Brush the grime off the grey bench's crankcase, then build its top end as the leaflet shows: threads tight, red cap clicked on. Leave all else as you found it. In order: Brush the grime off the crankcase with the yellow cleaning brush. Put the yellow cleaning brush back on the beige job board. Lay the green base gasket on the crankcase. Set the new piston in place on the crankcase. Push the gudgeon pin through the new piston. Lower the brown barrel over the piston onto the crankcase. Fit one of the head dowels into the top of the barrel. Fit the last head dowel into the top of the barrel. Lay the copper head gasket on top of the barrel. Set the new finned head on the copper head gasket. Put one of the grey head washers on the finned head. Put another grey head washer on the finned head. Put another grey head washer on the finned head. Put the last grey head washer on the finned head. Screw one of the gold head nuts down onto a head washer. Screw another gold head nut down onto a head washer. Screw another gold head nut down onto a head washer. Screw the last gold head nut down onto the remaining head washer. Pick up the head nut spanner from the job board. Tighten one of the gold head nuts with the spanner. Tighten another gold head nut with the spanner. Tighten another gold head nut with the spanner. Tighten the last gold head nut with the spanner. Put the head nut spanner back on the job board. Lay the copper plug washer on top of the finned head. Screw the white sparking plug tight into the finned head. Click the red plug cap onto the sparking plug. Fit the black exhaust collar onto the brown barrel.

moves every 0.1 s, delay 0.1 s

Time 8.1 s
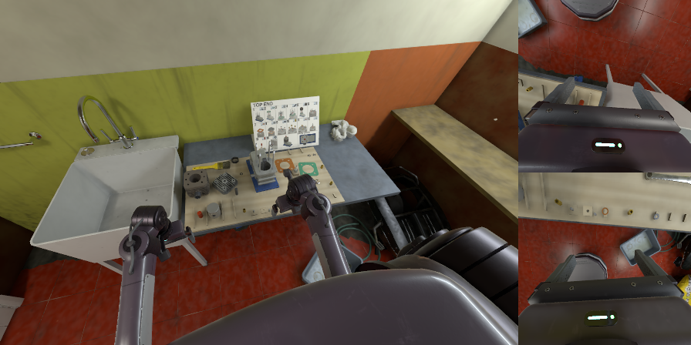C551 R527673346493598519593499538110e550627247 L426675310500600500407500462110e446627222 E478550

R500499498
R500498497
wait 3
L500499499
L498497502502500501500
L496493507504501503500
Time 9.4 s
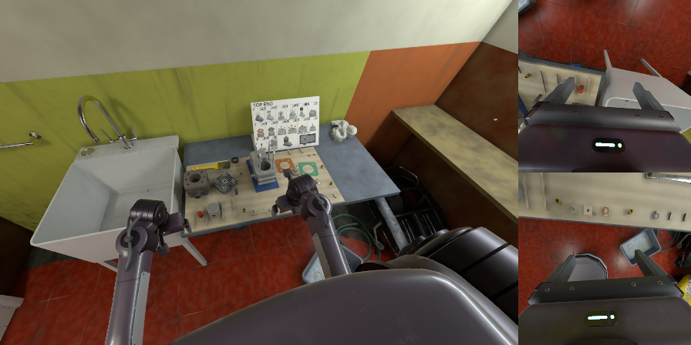C551 R527672345493598519593499538110e550627247 L422667320488598515406494466110e437626223 E478550

L496467530516507511500
L500465529517508511500
L506464526517510510500e463489504
L512465523517512509500e460485504
L518469518516515507500e459482502
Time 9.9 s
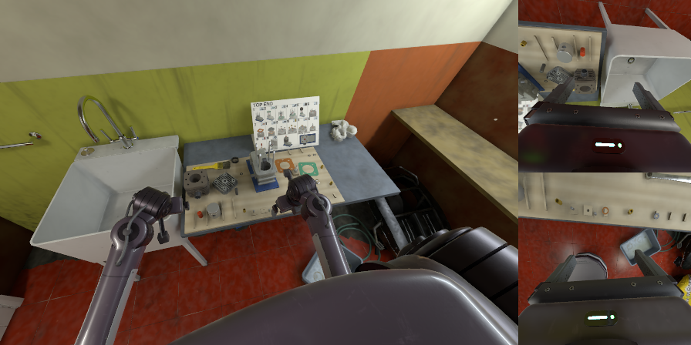C551 R527672345493598519593499538110e549627246 L422648336474584547404483477110e417620225 E478550

L523475511514518506500e459478501
R501500499 L527481504512520506500e458474501
L528488497508524507500e457468503
L523496491503528509500e459463505
L514503486498529512500e463460506
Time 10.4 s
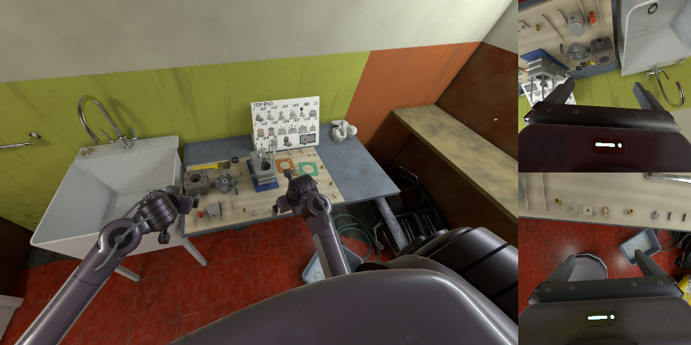C551 R527673345493598519593499538110e550627246 L436637340488569571405471511110e393604226 E478550

L502508484494528514500e468460507
L490510483492527515500e473460506
L480510481490525515500e478461504
L472509478488521515500e482463503
L465507475487518515500e484464500
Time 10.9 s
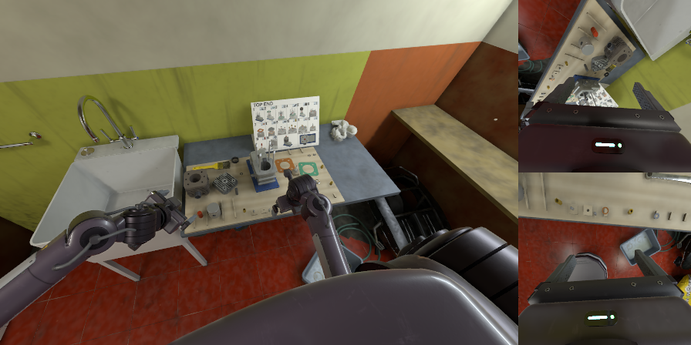C551 R528673345493598519593499538110e550627246 L433642332503576565430455555110e381586227 E478550

L460506471486516513500e486465496
L457504467485512511500e489467494
L457501464485509509500e491470491
R501499499500500501500 L458498463485507507500e493474489
L460495462485505505500e495476489
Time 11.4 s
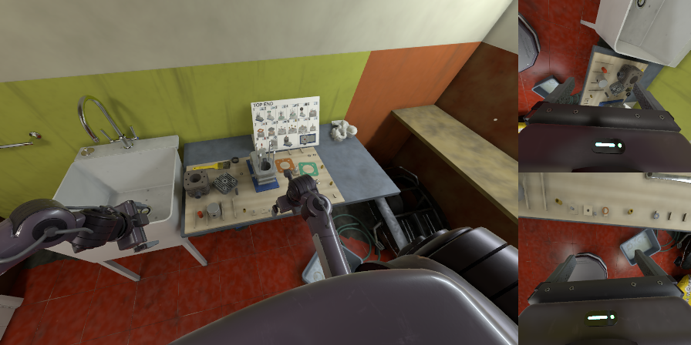C551 R528673345493598519593499538110e549627246 L409645313498592540461463584110e373564221 E478550

L464493461485503503500e496479488
L469492462486502502500e497482488
L474492464488501501500e498484488
R501500500 L479492467489500500500e499489490
L483492469491499499500e499490490
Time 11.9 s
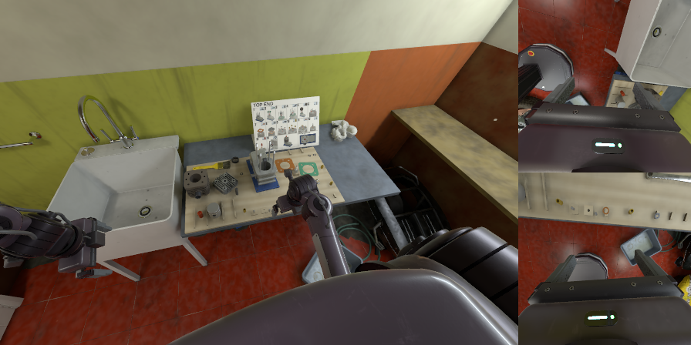C551 R528672345492598519593500538110e549627246 L390641292496599515466484593110e371554213 E478550

L487492473492498498500e500492490
L491492477493499498500e500495492
L494494481494499498500e501495495
L496496485496499499500e501497497
L498496490497499499500e500498498
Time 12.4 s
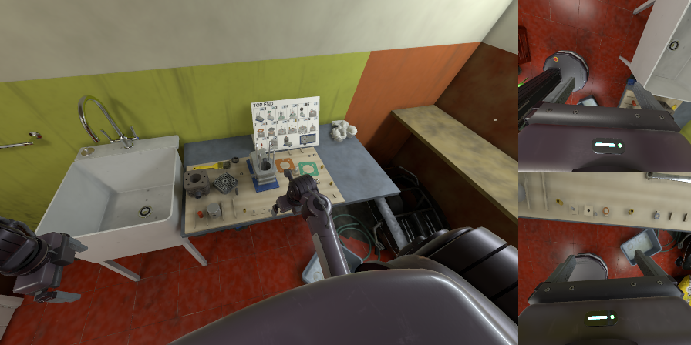C550 R528673345492598519593500538110e549627247 L384638280499600503464497593110e372552209 E478550

L500497495
L501499498
hold
hold
hold
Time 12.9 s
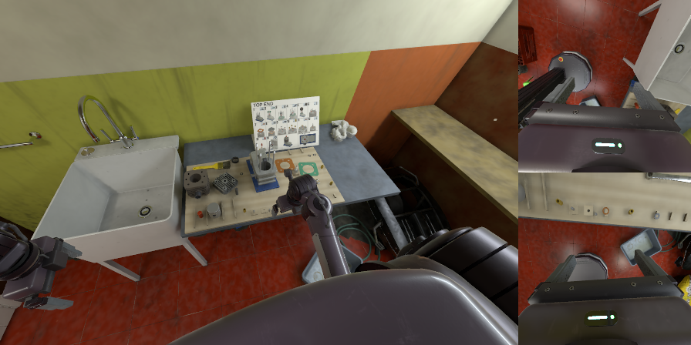C551 R528672345492598519593500538110e549627247 L383637277500600500463500593110e372551207 E478550

hold
L502498499
L503498499
hold
L502499499
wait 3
R500499500501499500500
R498496503502497499500
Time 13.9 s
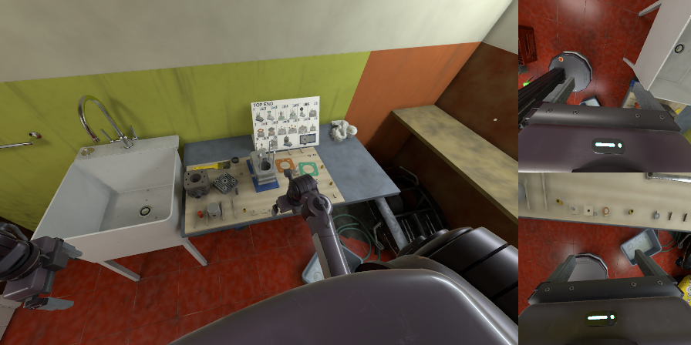C550 R528672345492598519593500538110e549627247 L384637277500600500463500593110e372551207 E478550

R495493506504493498500
R491491508506490498500
R486488509508486498500
R482485510509483497500
R478484508510479496500e517500514
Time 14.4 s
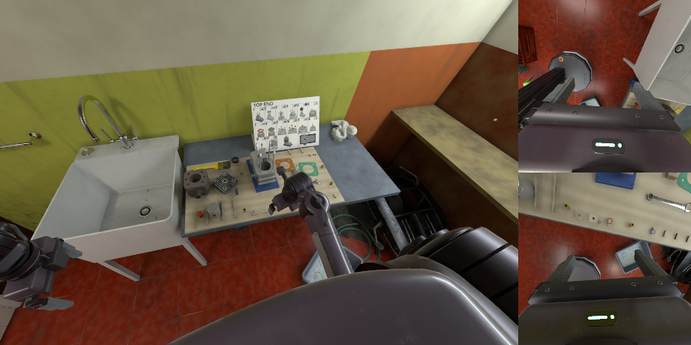C551 R522668350492596528583491554110e555627250 L384637277500600500463500593110e372551207 E478550

R474484505511476496500e520499516
R470485500511473496500e521498516
R466486493511469495500e522497517
R464489484510466495500e524495519
R464493475509464495500e525493522
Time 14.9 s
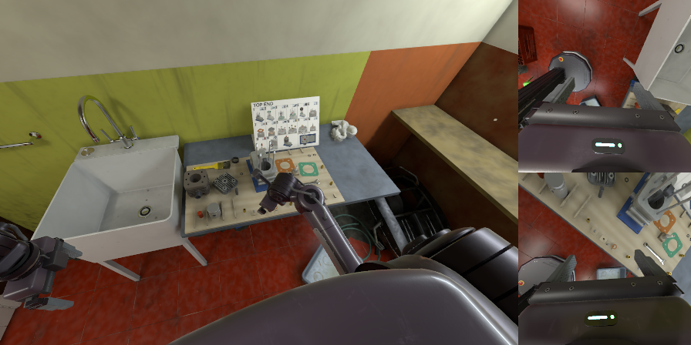C551 R504660349482589541544470585110e568625259 L384637277500600500463500593110e372551207 E478550

R465497467508462494500e525491526
R469499461506460494500e523488531
R474500460504461494500e520484537
R480499467503466495500e516481543
R485496478502472497500e511480546
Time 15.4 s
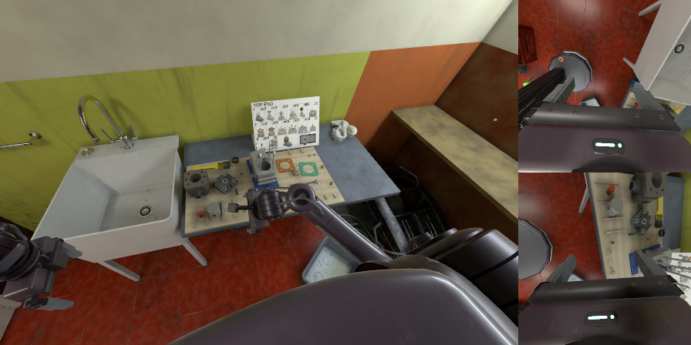C550 R487659330465588532474458587110e582617278 L384637277500600500463500593110e372551207 E478550

R490493489502478497500e506478545
R495491497502483497500e504475542
R500491503502487497500e504473539
R506492506501489496500e504471536
R513493508500491495500e505468533
